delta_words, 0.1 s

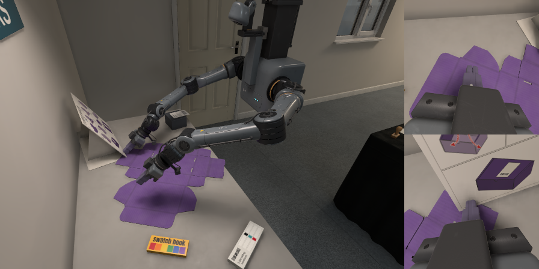R -407 733 945, -68 67 -29, -39 0 92, 0. L -243 651 640, -71 71 -4, -6 1 100, 0. Base. Camera 760, 1 55 84, 100 -2 0

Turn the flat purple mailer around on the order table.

R right 2 down 1 near 5 tipaway 0 L right 1 open 5 B500502496
